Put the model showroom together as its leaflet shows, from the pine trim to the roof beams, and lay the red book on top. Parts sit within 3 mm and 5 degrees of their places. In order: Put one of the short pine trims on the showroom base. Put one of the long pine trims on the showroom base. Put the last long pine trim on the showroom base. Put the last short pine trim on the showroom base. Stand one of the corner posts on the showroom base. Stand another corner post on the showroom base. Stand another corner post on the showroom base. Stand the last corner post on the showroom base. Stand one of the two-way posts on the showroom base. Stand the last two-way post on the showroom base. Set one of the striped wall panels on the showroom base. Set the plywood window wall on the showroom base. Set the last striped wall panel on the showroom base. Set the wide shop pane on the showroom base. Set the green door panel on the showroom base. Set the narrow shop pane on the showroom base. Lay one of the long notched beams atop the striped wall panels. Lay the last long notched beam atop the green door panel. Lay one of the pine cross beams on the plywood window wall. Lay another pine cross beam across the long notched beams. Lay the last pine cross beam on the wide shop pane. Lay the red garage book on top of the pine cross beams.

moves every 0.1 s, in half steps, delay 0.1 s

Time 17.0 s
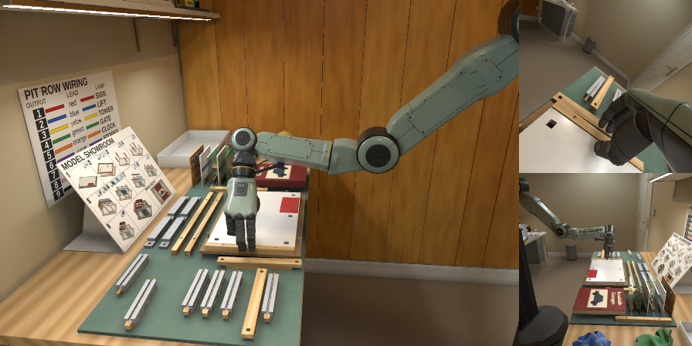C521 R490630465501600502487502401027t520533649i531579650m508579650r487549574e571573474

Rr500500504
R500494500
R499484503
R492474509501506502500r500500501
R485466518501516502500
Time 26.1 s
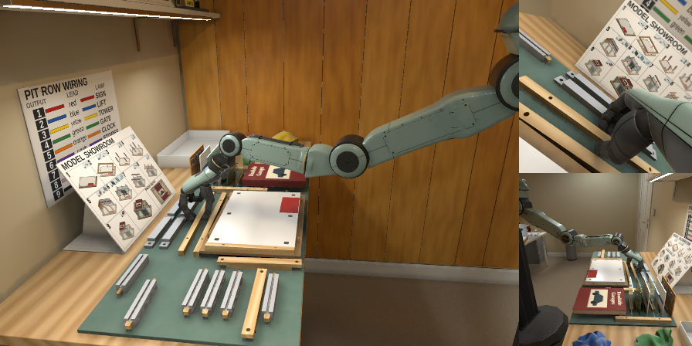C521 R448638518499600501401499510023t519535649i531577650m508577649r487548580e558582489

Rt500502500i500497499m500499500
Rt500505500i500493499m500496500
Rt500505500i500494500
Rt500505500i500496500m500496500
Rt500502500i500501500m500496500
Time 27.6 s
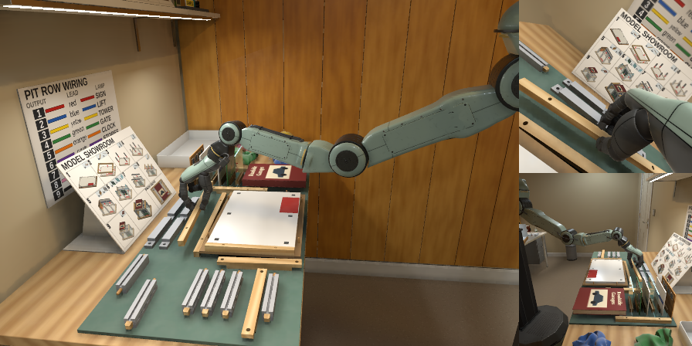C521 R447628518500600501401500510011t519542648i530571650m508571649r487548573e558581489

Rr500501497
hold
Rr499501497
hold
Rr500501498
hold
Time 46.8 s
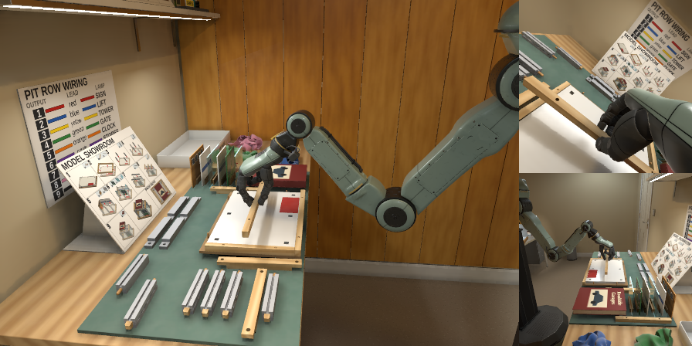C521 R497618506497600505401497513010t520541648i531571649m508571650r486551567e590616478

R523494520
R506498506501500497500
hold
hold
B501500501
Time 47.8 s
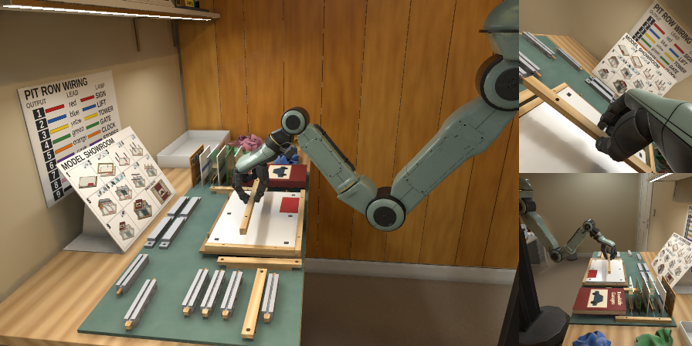C521 R484617502498600505400498507010t520541648i531571649m508571650r486551567e576617479

B550501533
B546501532
B538501527
B527501519
B514500509
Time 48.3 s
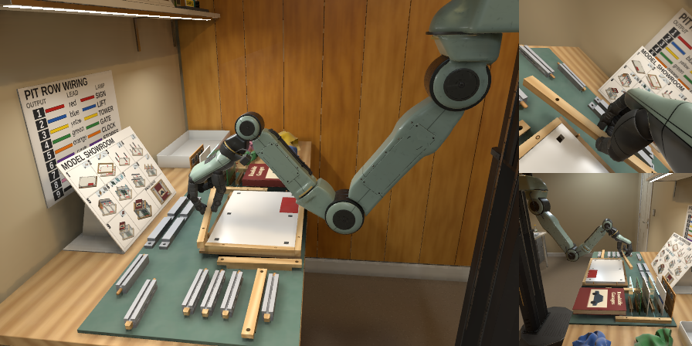C521 R457618490498600505400498496010t520541648i531571649m508571650r486551567e552616477

R506496501500500502500
hold
hold
hold
hold
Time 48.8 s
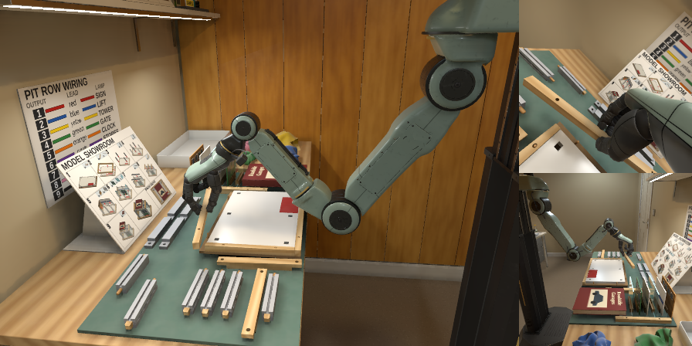C521 R457617490497600505400498496010t520541648i531571649m508571650r486551567e551617477

hold
hold
R507504517500504500500
R512510539500508500500
R520518564500514500500
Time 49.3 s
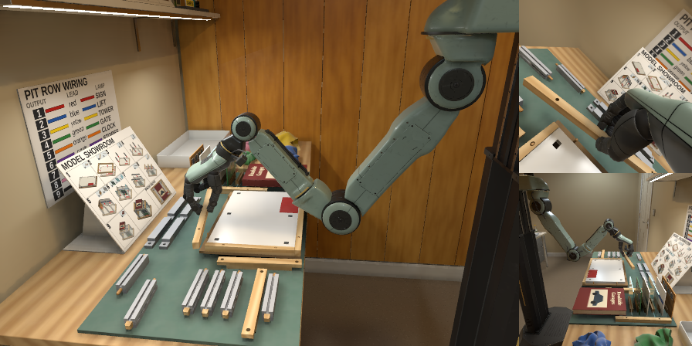C521 R458618494498600505400498499010t520541648i531571649m508571650r486551567e553617478

R527524581500518500500
R526528579500516500500
R520530566500514502500
R512528541500510502500
R507522517
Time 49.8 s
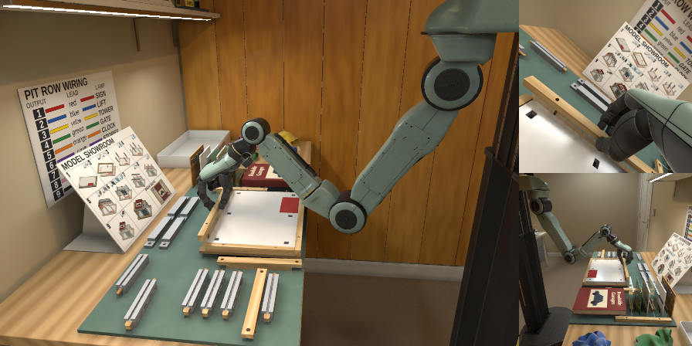C521 R464626512497600505401497513010t520541648i531571649m508571650r486551567e560620483

R503512506
R500502500502500500500
hold
hold
R500500500
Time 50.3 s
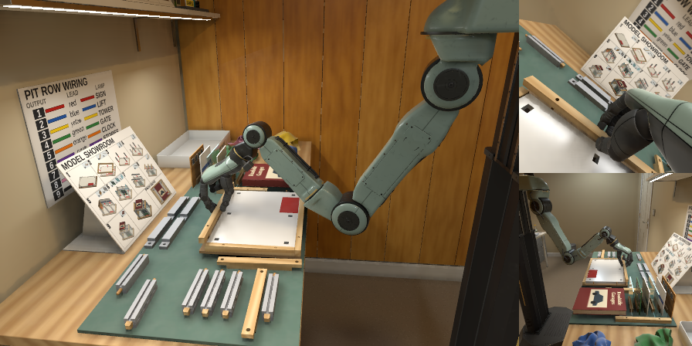C521 R464627513498600506401497513010t520541648i531571649m508571650r486551567e560621483

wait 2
R500502500
R498506500500500498500
R498508500
R500506500
R500508500
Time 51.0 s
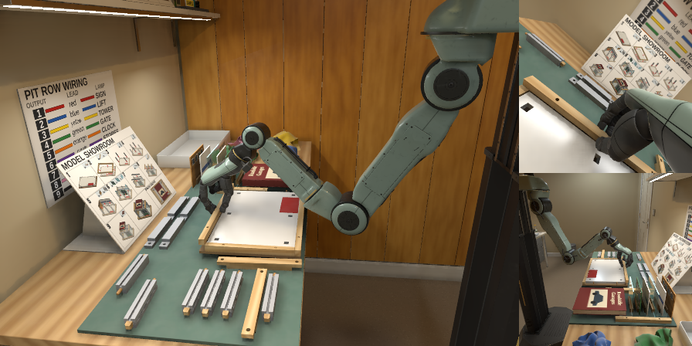C521 R464629513499600505401498513010t520541648i531571649m508571650r486551567e561621482

R500508500
hold
hold
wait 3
Rt501511497i499494498m500494497
Rt499500500i500499500m500499500
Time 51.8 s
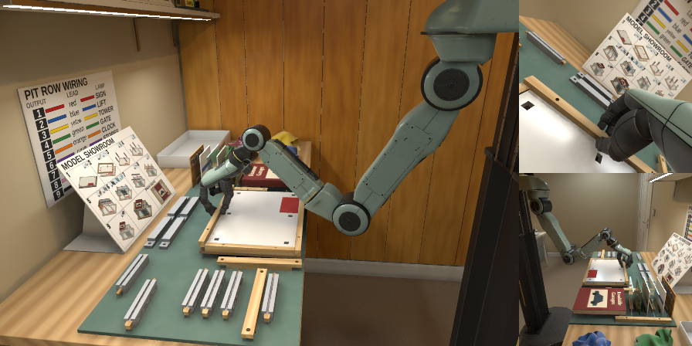C521 R464630513498600506401498513011t520541648i531571649m508571650r486551567e561621482

Rt500499500i500501500m500501500
Ri500501500
Rt500500499i500501500m500501500
Ri500501500m500501500
Rt500496500i500505500m500506500r500500501
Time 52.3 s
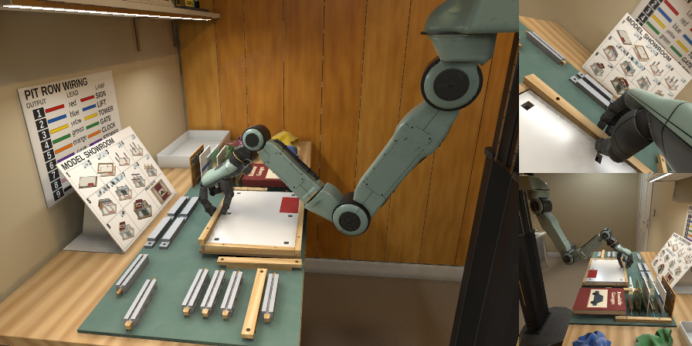C521 R464630513498600506401498513015t519538648i531572650m508572650r486551567e561621482

Rt500493500i500507500m500507500r500498506
Rt500495500r500499506
Rr500499507
Rr500499506
Rr500499505
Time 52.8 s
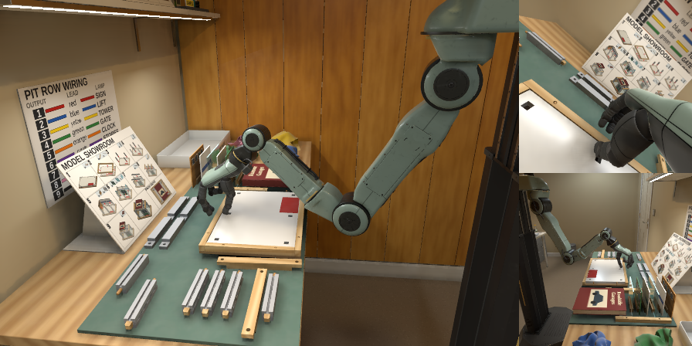C521 R464630513498600506401498513027t519533648i531579650m508579650r486549575e561621482

R500494500r500499504
R498484502500502500500t500500501
R490470514498504500500t500499500m500499499
R480460529496508503500t500503500i499498500m500497499r500500499
R473456551494514503500t500501500i499499500m500499500r500501500
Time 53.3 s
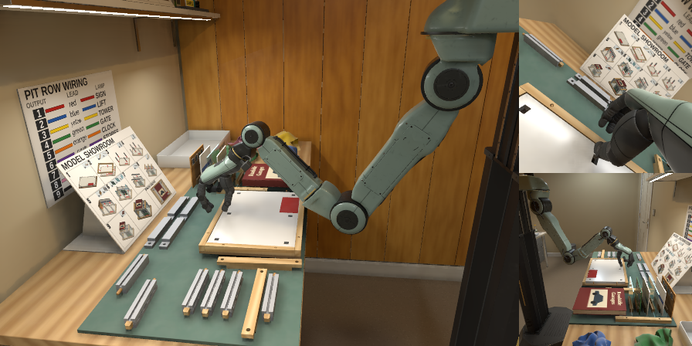C521 R462625515498600505401497515028t519533648i531579650m508579650r486548580e557618485

R470458571494520501500t500502500m500499500
R473460585494524501500t500500501m500501500r500500501
R478466592496528501500
R486470597500530502500
R495470598502530502500
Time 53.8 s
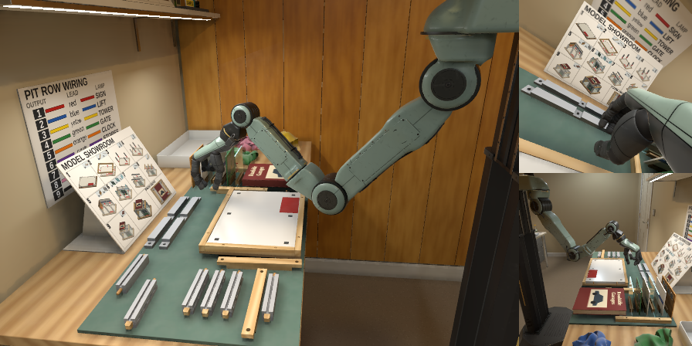C521 R455615536498600500407498537025t519534649i530578650m508578649r486548580e546607497

R501472599502530500500t500500499
R507476600502532500500
R513478601504532499500
R519478598504532499500
R523480598504532499500
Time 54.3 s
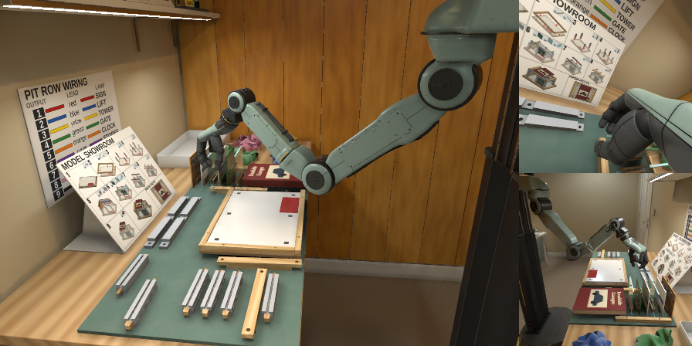C521 R457608564499600501422498562025t519534648i530578650m508578650r486548580e542598508

R527480597506532499500
R531480596506534499500
R535482594506534497500
R538486593506532497500
R542486593508532499500
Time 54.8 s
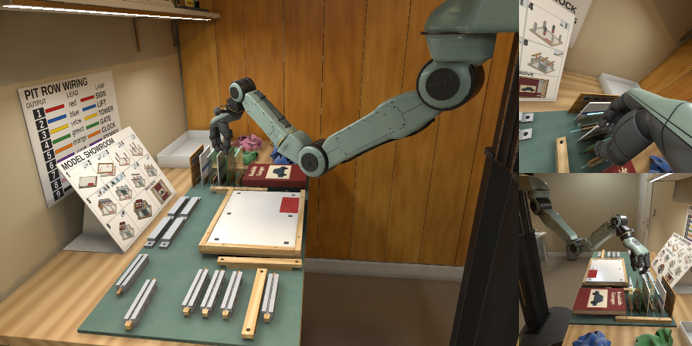C521 R465602590501600504444497583025t519534648i530578650m508578650r486548580e541588519

R546488592508534499500
R550490588508534499500
R552494587508534499500
R554498587506534499500
R553506583506536501500
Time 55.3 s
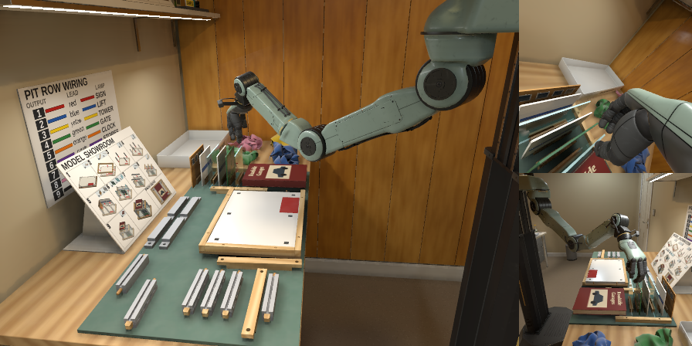C521 R478600616504600508473493596025t519534648i530578650m508578650r486548580e543579528

R551516579507536503500
R541534567503534506500
R528556550499530508500
R508574527496526511500
R488584504490520514500
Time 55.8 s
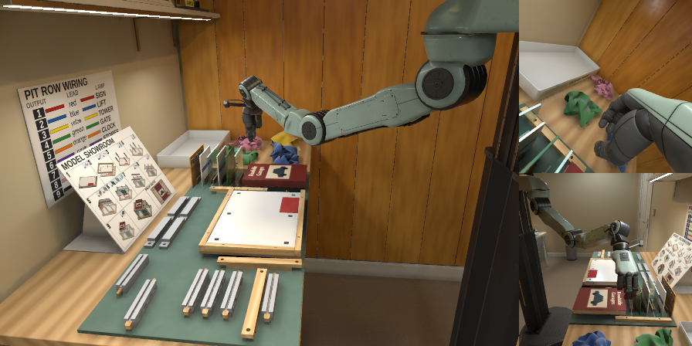C521 R488609634502600507505493600025t519534648i530578650m508578650r486548580e545571535

R478584487490514514500
R476578477490510514500
R481560479493506509500
R488540488497502505500
R495522495
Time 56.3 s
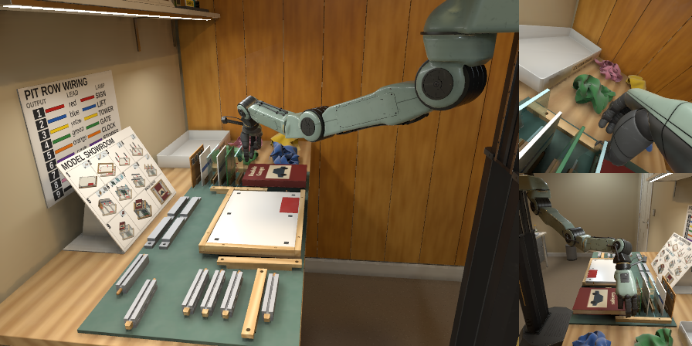C521 R483629630492600498516503599025t519534648i530578650m508578650r486548580e543570535

R498508498500500502500
hold
hold
hold
R500508500503500508500
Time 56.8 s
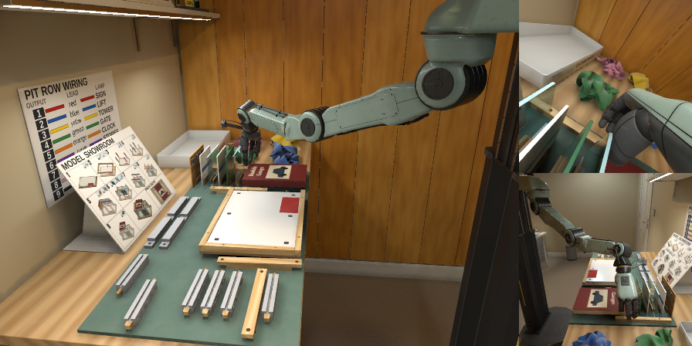C521 R482630629491600498516503599025t519534648i530578650m508578650r486548580e544571535

R500514500506500513500
R502518500506500513500
R500518502506500511500
R500524500503500508500
R500522500
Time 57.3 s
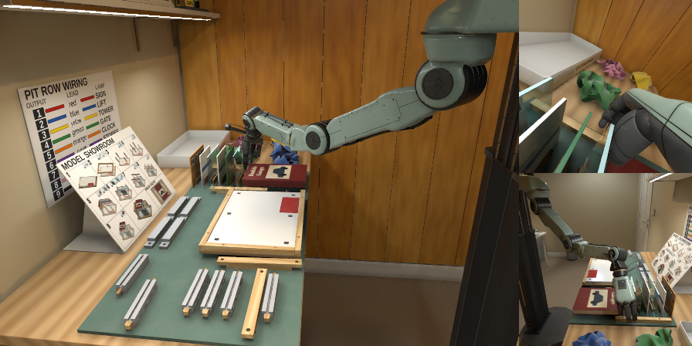C521 R482635630480598503515500599025t519534648i530578650m508578650r486548580e548581531

R502518500
R500514500
hold
hold
Rt500501500i500499500m500499500
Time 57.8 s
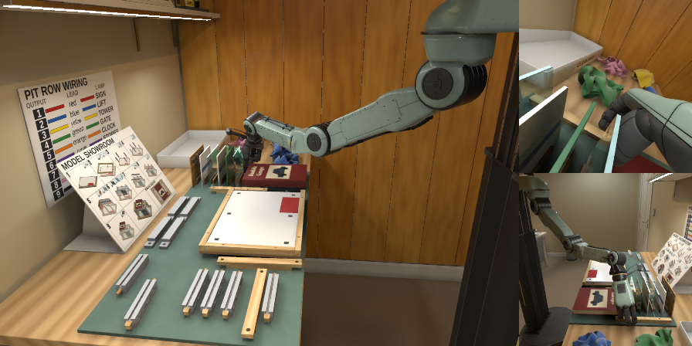C521 R482638630480598503515500599025t519534648i530578650m508578650r486548580e548581531

Rt500504500i500495500m500496500
hold
Rt500504500i500495500m500496500
Rt500503500i500495500m500496500
Rt500503500i500495500m500496500
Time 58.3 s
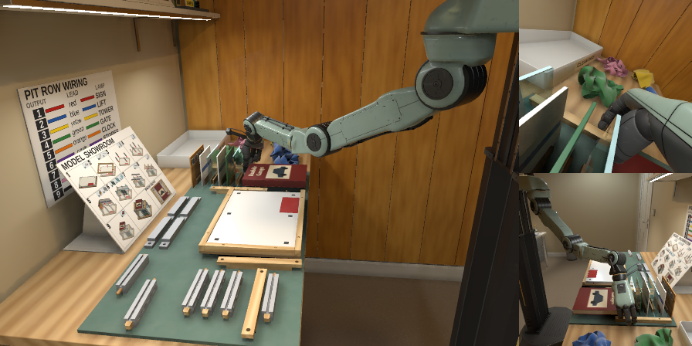C521 R482638630480598503515500599015t520539648i530572650m508573650r486548580e548581531

Rt500501500i500499500m500496500
Rt500499500m500498500
Rt501508498i500495499m500497499r500500498
Rt501517495i499491497m500494497r500500496
Rt502524492i498488496m499491495
R500492500t502522492m499491495r500500496
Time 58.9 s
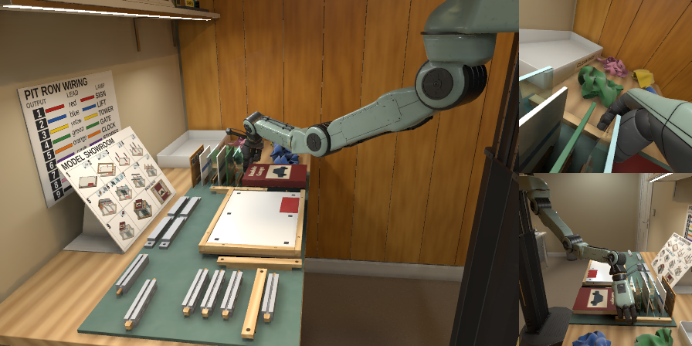C521 R482638630480598503515500599011t520540648i531570650m508571650r486548577e548582531

R500480500i498488496m499490496r500500497
R500468500t503522493r500500497
R500460500r500501497
R500464500
R500472500r500501497
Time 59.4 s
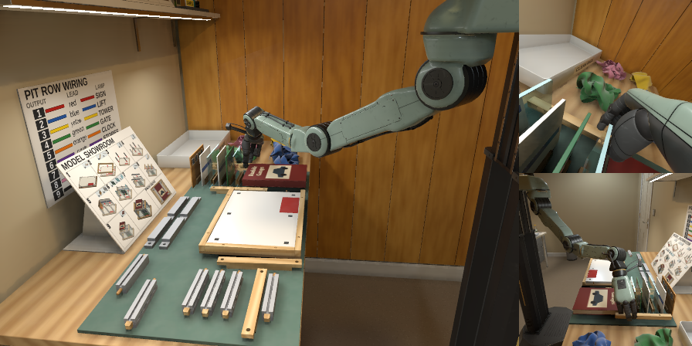C521 R482631630480598503515500599010t519541648i531570650m508571650r486549572e548581531

R500484500
Rr500501497
hold
hold
Rr500501499
hold
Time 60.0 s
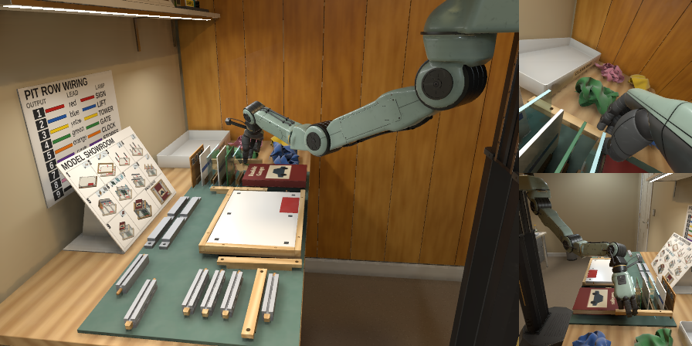C521 R482628630480598503515500599010t519541648i531570650m508571650r486551568e548581532

hold
R500496498
R500490498e500490500
R500480500e500480500
R500470500e500470500
R502464500e500462500
R500456500e500456500
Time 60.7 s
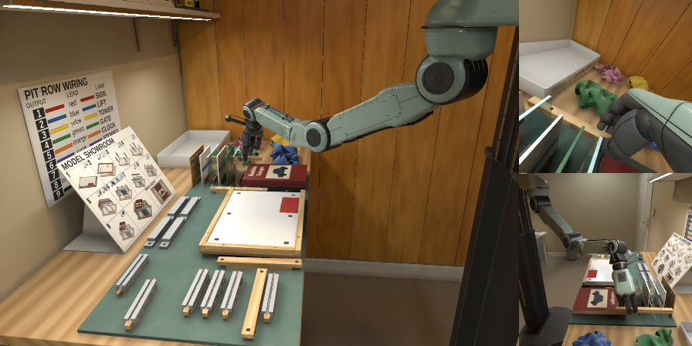C521 R482623630480598503515500599010t519541648i531570650m508571650r486551568e548575532

R500448500e498456500
R500446500e498458500
R500452500e498460500
R500462500e500460500
R500464498e500460500
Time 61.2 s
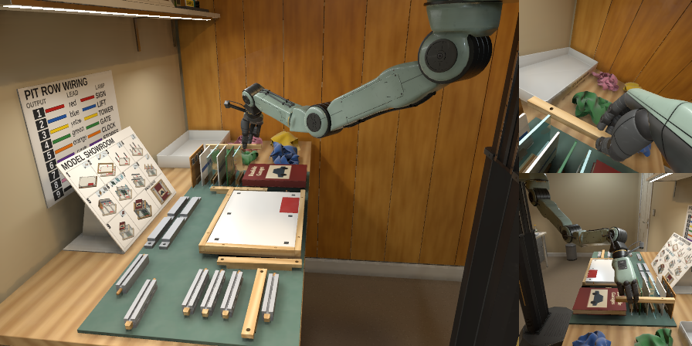C521 R482610630480598503515500599010t519541648i531570650m508571650r486551568e548563532

R500460498e500458500
R500456500e500456500
R500456500e500456500
R502456500e500458500
R500456500e500458500
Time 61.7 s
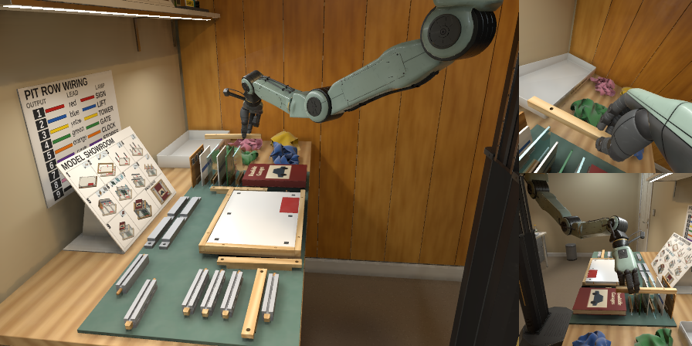C521 R482598630480598503515500599010t519541648i531570650m508571650r486551568e548551532

R500460500e500458500
R500460500e500458500
R500458500e500458500
R500458500e500458500
R500456498e500458500
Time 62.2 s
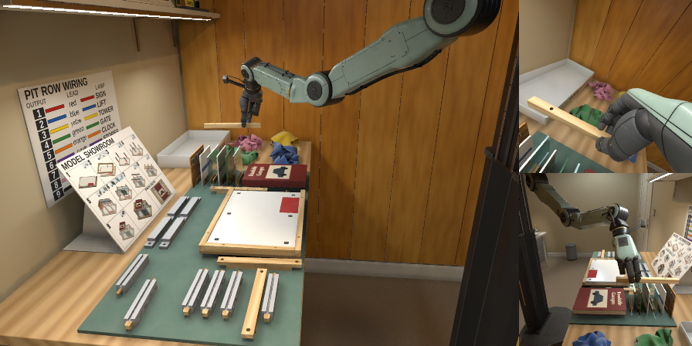C521 R482587630480598503515500599010t519541648i531570650m508571650r486551568e548539532

R500456498e500458500
R500456500e500458500
R500458500e500458500
R500458500e500458500
R500462500e500458500
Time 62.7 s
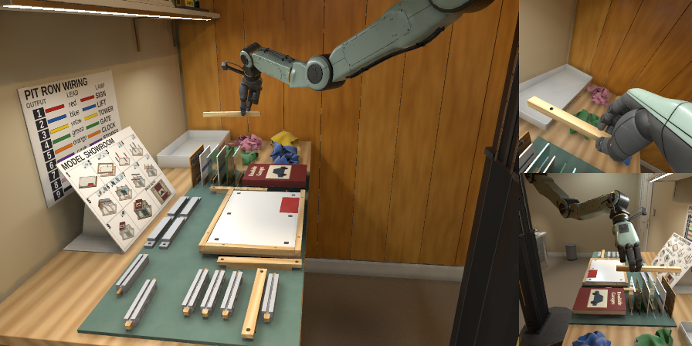C521 R482575630480598503515500599010t519541648i531570650m508571650r486551568e548528532

R502468500e500460500
R502478500e500470500
R500488498
Rt504521493i497487495m500489495
hold
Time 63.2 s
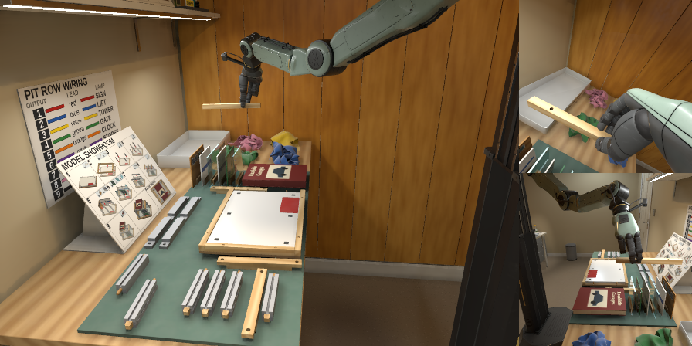C521 R482569630480598503515500599010t519541648i531570650m508571650r486551568e548522532

hold
R500498500
hold
R505504493
R511514480
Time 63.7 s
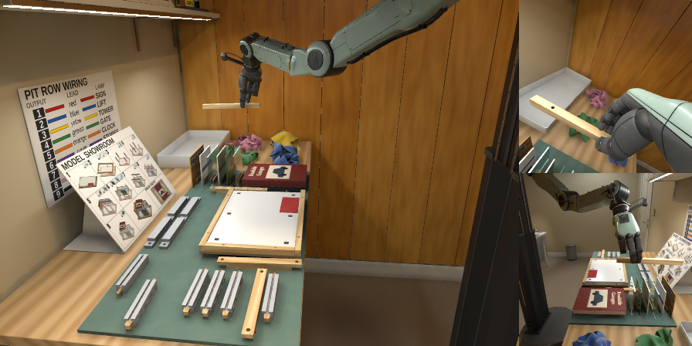C521 R482569630480598503515500599010t520541648i530570650m509570650r486551568e548523531

R518528461
R525542441
R530552429
R533558422500502500500
R534558420
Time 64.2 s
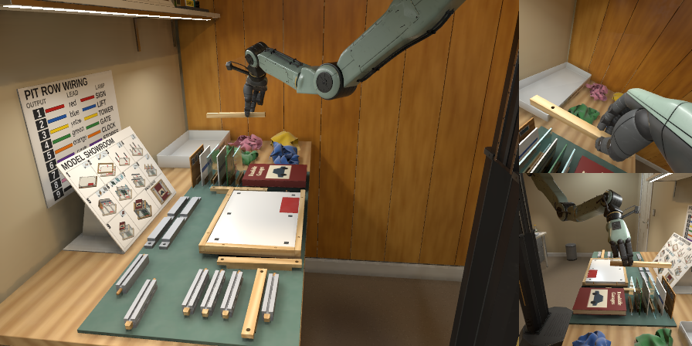C521 R489579616480598503516500599010t520541648i530570650m509570650r486551568e557543518

R537556422500500500500
R539550421
R538542417
R537530413500500500500
R539522409
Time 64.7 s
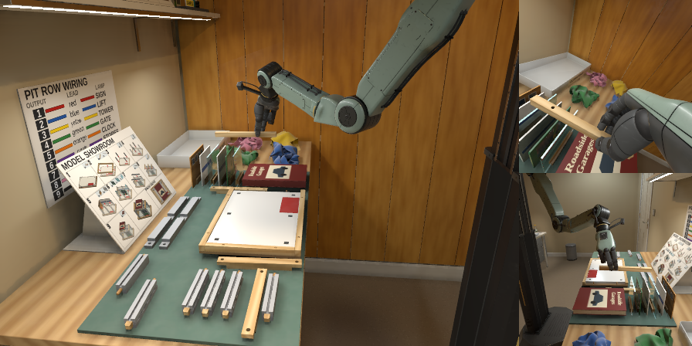C521 R499593593480598504516499599010t520541648i530570650m509570649r486551568e570561499

R539526411
R538538417498500500500
R535552424
R532566430
R527574437500500500500
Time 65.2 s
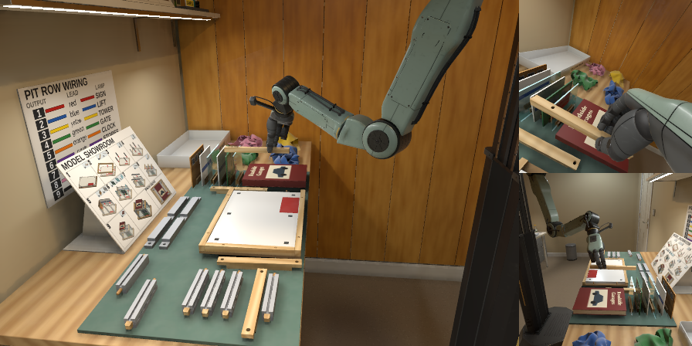C521 R509603571479598505516499599010t520541648i530570650m509570649r486551568e585570481

R525580441
R523578450
R519574463
R511558476
R506540487
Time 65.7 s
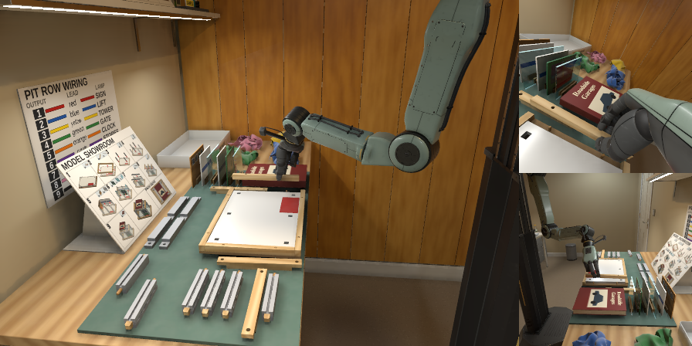C521 R515624557479598505516499599010t520541648i530570650m509570649r486551568e595573471

R503522493t502522492m498491495
hold
R500500500
hold
hold
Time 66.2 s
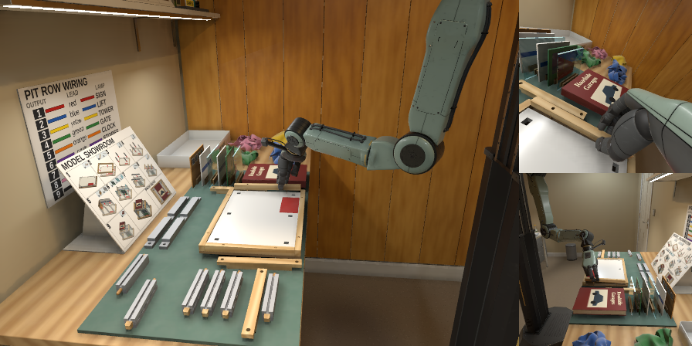C521 R516628556479598505516499599010t520541648i530570650m507570649r486551568e596573471

hold
R500502502499498504500
R500504502499494508500
R500506500
R500506500
R500506500
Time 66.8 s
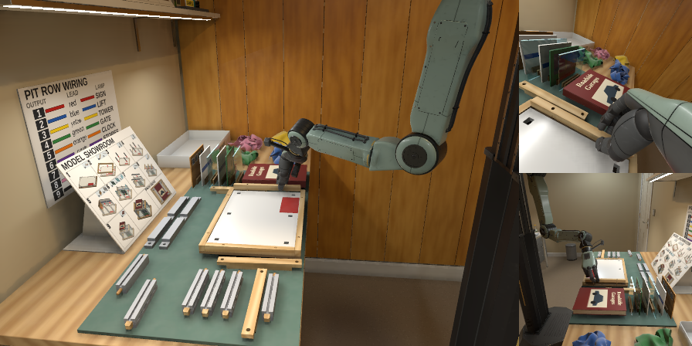C521 R516629556475597504514500599010t520541648i530570650m507570649r486551568e597573470

R500506500
R500506500
hold
hold
R500500500
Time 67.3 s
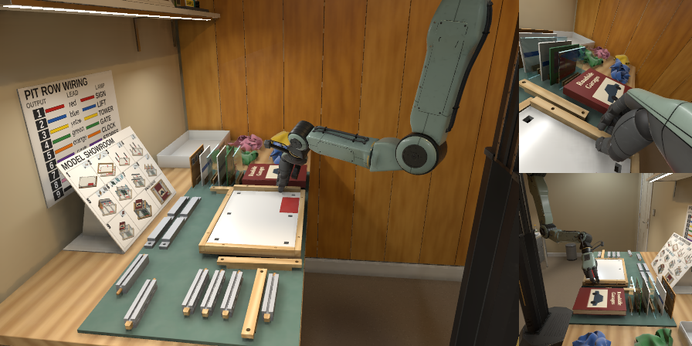C521 R516630556475597504514500599010t519541648i530570650m507570649r486551568e597573470

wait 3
Rt501511497i499493498m500495499
Rt500501500i500499500m500499500
Rt500499500i500501500m500501500
hold
Rt500500499i500501499m500501499
Rt500499500m500501500
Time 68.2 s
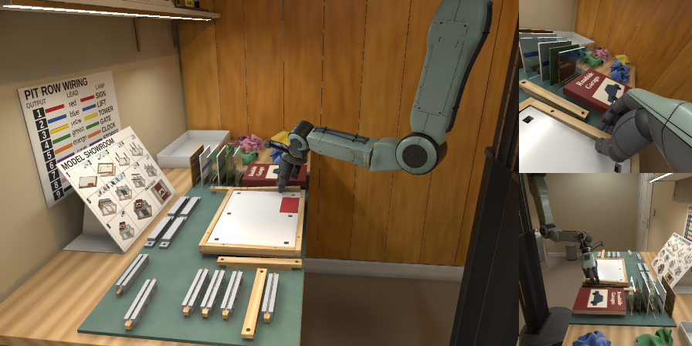C521 R516630557475597504514500599014t519538649i530572650m507572649r486551568e597573470

Rt500495500i500505500m500505500r500500501
Rt500492500i500509500m500508500r500498505
Rt500492500i500507500m500506500r500499506
Rt500494500r500499506
Rt500498500i501500500r500499506
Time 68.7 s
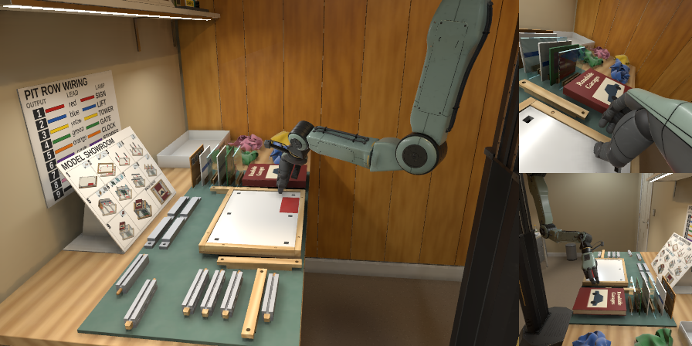C521 R516630556475597504514500599030t519531648i530580650m507579649r486550574e597573470

Rr500499505
Rt500501500m501500500r500499504
hold
Rt500501501
Rt500501501
Rt500502501
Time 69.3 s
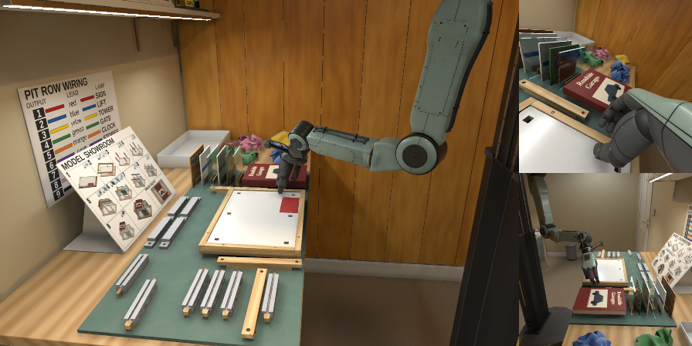C521 R516630556475597504514500599030t519531649i531580650m508579649r486548579e597573470

R500496500
R500486498500498498500t500502500
R497478494499494496500t500501499
R494474487497488492500
R491476479496482486500
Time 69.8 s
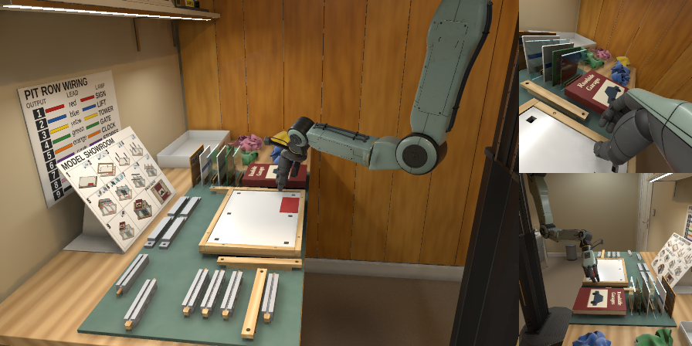C521 R515626555478598501509501600027t520533649i531580650m508579649r486548580e597573470

R488484474495476483500
R485492468495470481500
R487494468495468481500
R487496468495470481500
R487496466493470481500
